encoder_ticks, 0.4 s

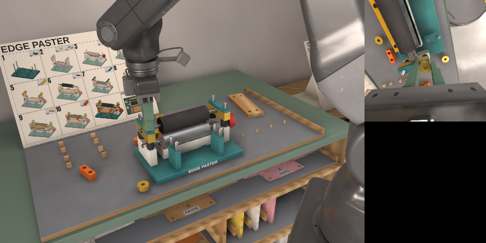R joints -2 35 93 0 52 139, 522 -49 962, 0 0 -100, -69 72 0, 24. Torso joints 486. Base. Camera 122 483 1319, 44 -76 -48, -87 -49 -4
2024,2446,3107,2046,2638,3625,24,486,0,0,2048

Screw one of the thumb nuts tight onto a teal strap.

2025,2446,3106,2046,2640,3621,39,486,0,0,2048
